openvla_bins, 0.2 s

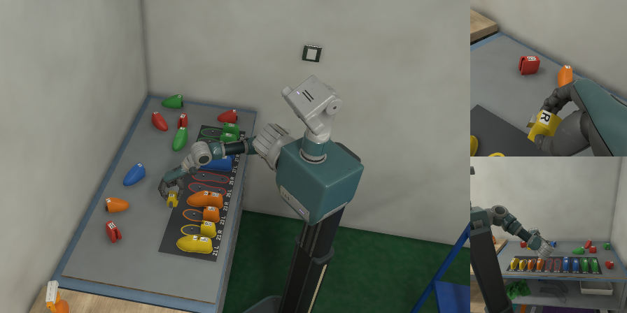R -251 160 1809, -9 90 43, -100 -9 -2, 30, tips 15 23 125, 24 66 125, 7 70 126, -10 43 56, -22 42 51. Base. Camera 1519, 7 -73 -68

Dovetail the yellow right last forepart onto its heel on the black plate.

137 133 125 130 106 108 43 128 128 128 128 128 128 128 128 128 128 128 128 128 128 128 128 128 128
